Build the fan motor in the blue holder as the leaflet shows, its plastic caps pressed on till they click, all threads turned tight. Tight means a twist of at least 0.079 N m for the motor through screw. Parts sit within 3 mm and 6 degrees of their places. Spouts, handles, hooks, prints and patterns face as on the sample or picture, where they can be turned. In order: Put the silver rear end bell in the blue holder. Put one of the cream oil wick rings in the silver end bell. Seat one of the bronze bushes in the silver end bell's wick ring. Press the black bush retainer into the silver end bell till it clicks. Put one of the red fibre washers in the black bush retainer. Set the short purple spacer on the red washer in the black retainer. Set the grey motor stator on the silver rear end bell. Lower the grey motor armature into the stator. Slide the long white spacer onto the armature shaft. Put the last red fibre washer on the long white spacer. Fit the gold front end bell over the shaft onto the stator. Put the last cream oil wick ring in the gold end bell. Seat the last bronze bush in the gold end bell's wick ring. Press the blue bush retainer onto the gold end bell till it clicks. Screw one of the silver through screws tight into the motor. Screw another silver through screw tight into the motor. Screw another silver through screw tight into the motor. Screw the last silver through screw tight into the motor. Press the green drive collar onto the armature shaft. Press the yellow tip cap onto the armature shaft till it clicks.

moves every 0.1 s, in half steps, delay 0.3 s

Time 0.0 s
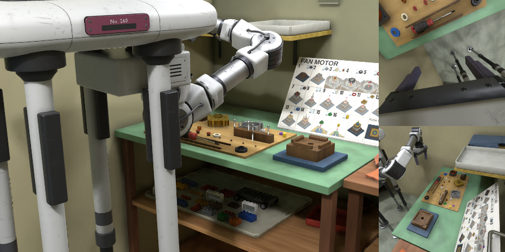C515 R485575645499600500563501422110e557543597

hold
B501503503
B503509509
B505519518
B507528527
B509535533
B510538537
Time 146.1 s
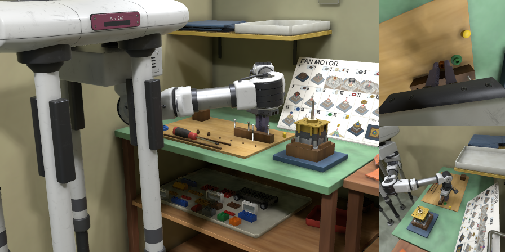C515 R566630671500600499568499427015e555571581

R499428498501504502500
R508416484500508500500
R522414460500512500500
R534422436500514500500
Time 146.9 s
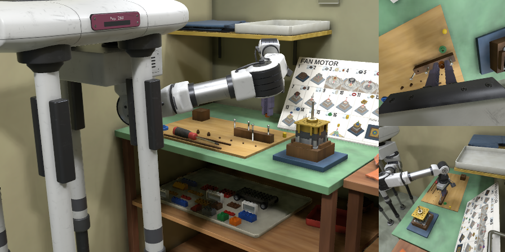C515 R571606661500600500561500420015e553559572

R545438415500516500500
R547438416500514500500
R547438416500514500500
R545442417498516501500
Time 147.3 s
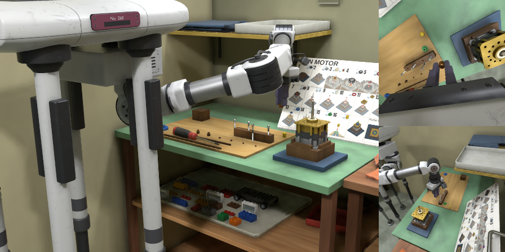C515 R581593644500600500551500414015e549554561

R544450416499516498500
R541462423499514498500
R538476431500512500500
R530494447500508500500
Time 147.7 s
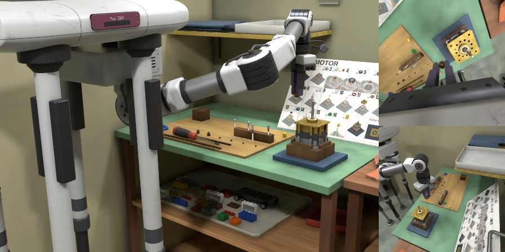C515 R590582627500600500542500409015e545549553

R522508463
R511514479
hold
hold
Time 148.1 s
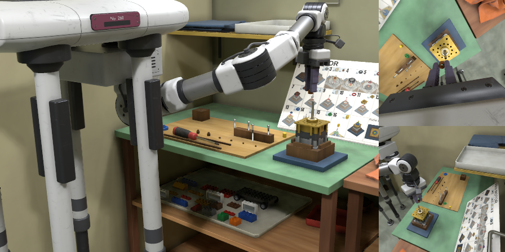C515 R596579616500600500537500407015e543549549

hold
R500500500
R500504500
R501508502
R501510502
R501510502
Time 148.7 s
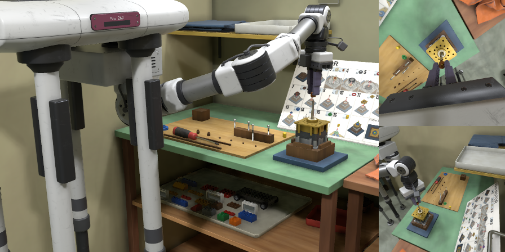C515 R597580615500600500537500407015e542550547

R500512500500502500500
R500512500
R500512500
R500512500
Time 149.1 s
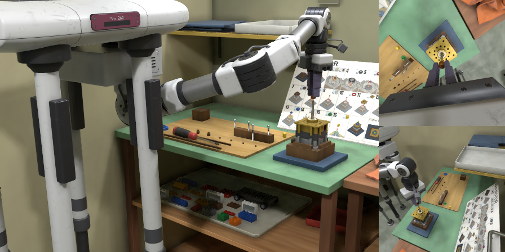C515 R597582615500600500537500407015e542551547

R500514500
R500514500
R500512500
R500512500500500497500
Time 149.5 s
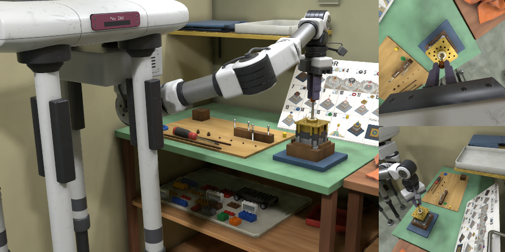C515 R597585615500600500536500407015e543552547

R500510500502500493500
R500510500504500489500
R497510500504500489500
R497512500503500490500e490502480
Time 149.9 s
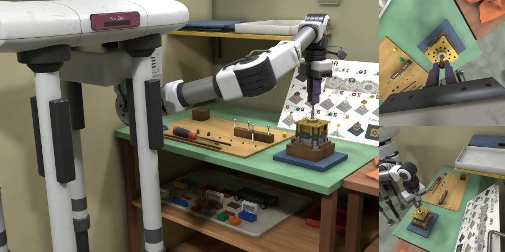C515 R597587615501600500536500407015e543553546

R498512501e493500488
R500512500500500497500
R502514499
R502514499500500503500
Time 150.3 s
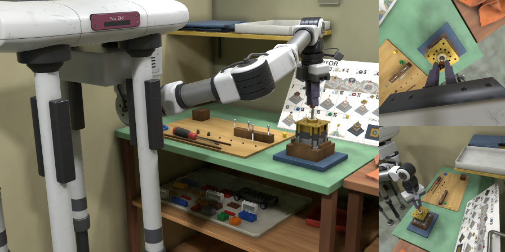C515 R596590615508600503536499407015e541554541

R503510500497500512500
R501508502493500518500
R501508502495500514500
R500510500
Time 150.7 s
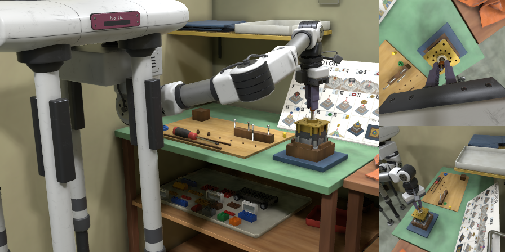C515 R597592615508600503536499407015e541555541

R500512500
R500512500
R500512500
R502512499
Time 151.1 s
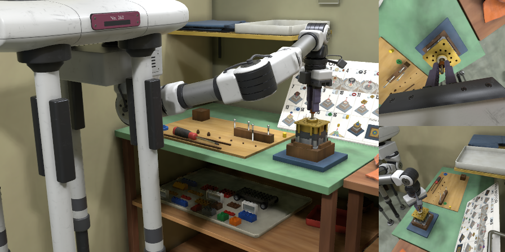C515 R597594615500600500536500407015e543556545

R500512500
R500512500
R500512500
R500510500
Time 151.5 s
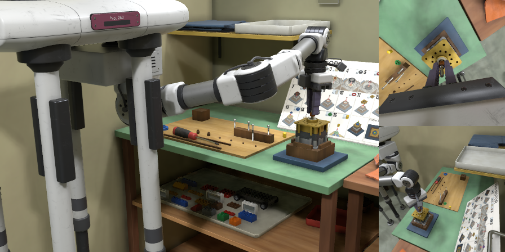C515 R597597615500600500536500407015e543557544

R500510500
R500510500
R500510500
hold
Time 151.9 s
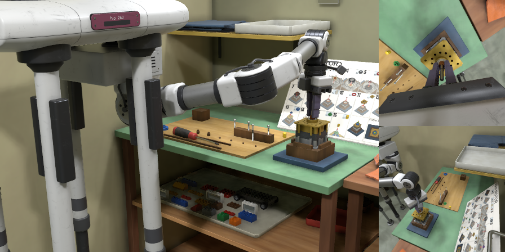C515 R597599615500600500536500407015e543558544

hold
R500500500
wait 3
R500500500500500500510
R500500500500500500508
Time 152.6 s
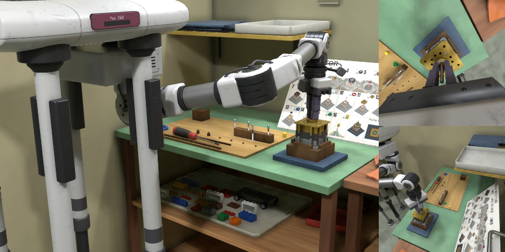C515 R597600615500600500536500407015e543559544

hold
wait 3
R500496500
R500478500
R500454500
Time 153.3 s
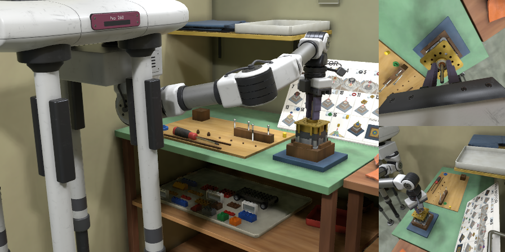C515 R597600615500600500536500407023e543559544

R500426500
R489416509500498500514
R461432528
R432460550
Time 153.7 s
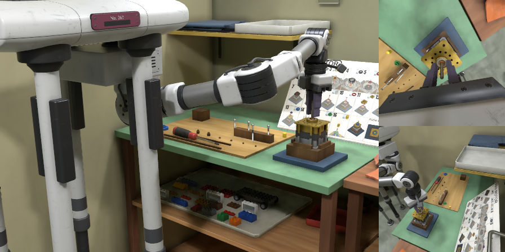C515 R597594615500600500536500407023e543555545

R415490563
R410510567
R410526567
R410532567
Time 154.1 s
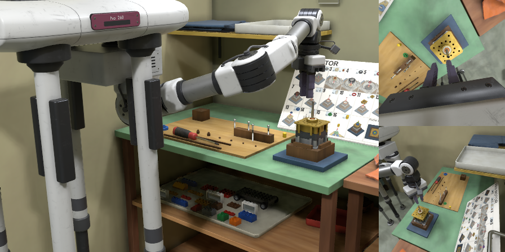C515 R590583620500600500537500407023e542550547

R410532567500500500500
R410532567
R411532568e512490539
R413532567
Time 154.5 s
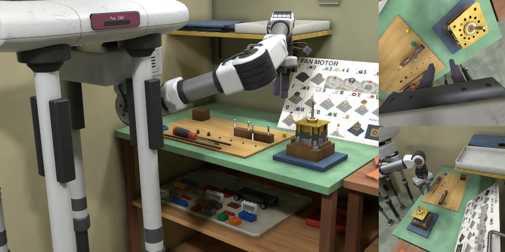C515 R570587635500600500537500407037e544549551

R412532566
R410532567
R410532567
R410532567
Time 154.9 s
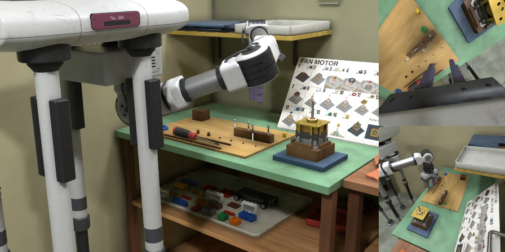C515 R552593648500600500537500407037e546548560

R412532566
R413530567
R413532567e512518594
R411532568e511528600
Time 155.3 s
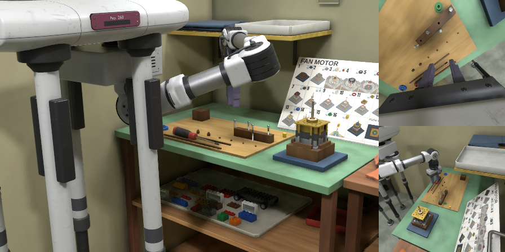C515 R536599659500600500537500407037e549547570

R410532567e502522602
R410532567e491508603
R410532567
R413532567
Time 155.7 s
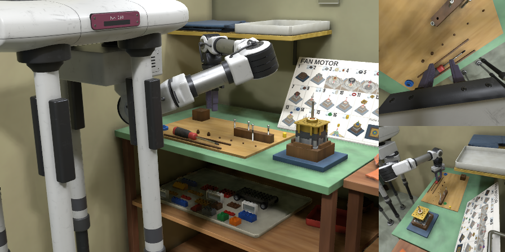C515 R518605673500600500537500407037e551549588

R412530566
R412530566
R413530564
R422528560
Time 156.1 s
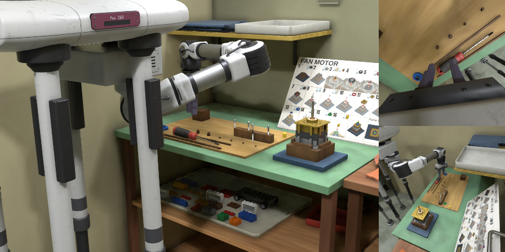C515 R498613687500600499537500407037e547551614

R432524552
R445522540
R461524528
R478522517
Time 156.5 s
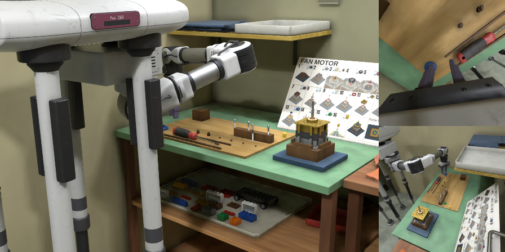C515 R483618698500600499537500407037e541553628

R490512507
R497504502
R500500500
hold
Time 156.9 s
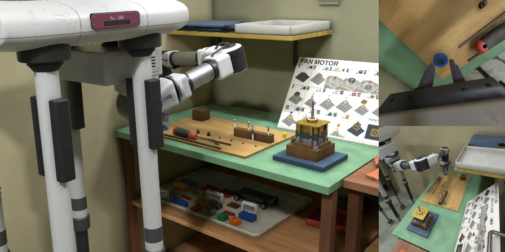C515 R474623705500600500537500407037e535555638

hold
R500510500
R498526501
R497532500
R497526500
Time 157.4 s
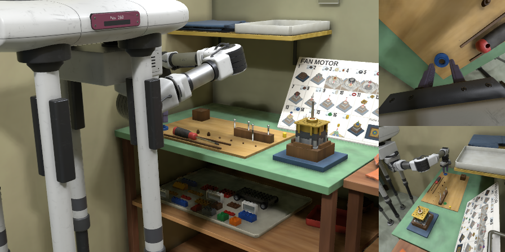C515 R474623705499600500537500407037e535555638

R500516500
hold
hold
R500498500500502500492
